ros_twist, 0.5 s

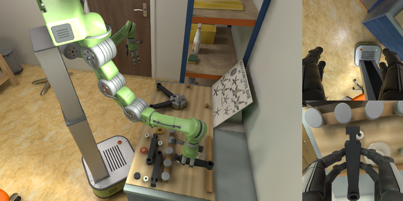R 301 -624 109, 0 0 -100, 73 69 0, 24, tips 18 -19 146, 18 21 146, -18 20 146, -18 -19 146. L 426 275 164, 0 0 -100, 0 -100 0, 126, tips 18 74 147, 18 -74 147, -18 -74 147, -18 74 147. Base. Camera -77 -970 991, 33 64 -70, 88 -48 -2

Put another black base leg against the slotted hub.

right_twist: {linear: {x: 0.002, y: 0.002, z: 0.000}, angular: {x: 0.00, y: 0.00, z: 0.00}}
right_gripper: {position: 0.009}
right_thumb: {thumb_x: 0.000, thumb_y: 0.000, thumb_z: 0.000}
right_index: {index_x: 0.000, index_y: 0.000, index_z: 0.000}
right_middle: {middle_x: 0.000, middle_y: 0.000, middle_z: 0.000}
right_ring: {ring_x: 0.000, ring_y: 0.000, ring_z: 0.000}
left_twist: {linear: {x: 0.003, y: 0.001, z: -0.002}, angular: {x: 0.00, y: 0.00, z: 0.00}}
left_gripper: {position: 0.126}
left_thumb: {thumb_x: 0.000, thumb_y: 0.000, thumb_z: 0.000}
left_index: {index_x: 0.000, index_y: 0.000, index_z: 0.000}
left_middle: {middle_x: 0.000, middle_y: 0.000, middle_z: 0.000}
left_ring: {ring_x: 0.000, ring_y: 0.000, ring_z: 0.000}
cmd_vel: {linear: {x: 0.147, y: 0.206}, angular: {z: 0.001}}
